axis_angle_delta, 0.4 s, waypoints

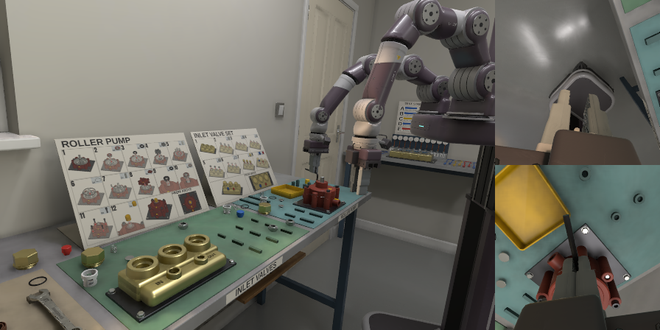R 513 11 122, 2 1 -100, -79 -61 -2, 5. L 363 368 151, 0 -1 -100, 52 -85 1, 19. Base. Camera 453 1260 378, 26 -94 -20, -96 -28 5

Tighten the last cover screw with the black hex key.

right position: 0.8 2.3 1.3; rotation: -0.02 0.04 -1.00 6.6; gripper: 0.0
left position: 0.0 0.0 0.0
base: 0.0 0.0 0.0
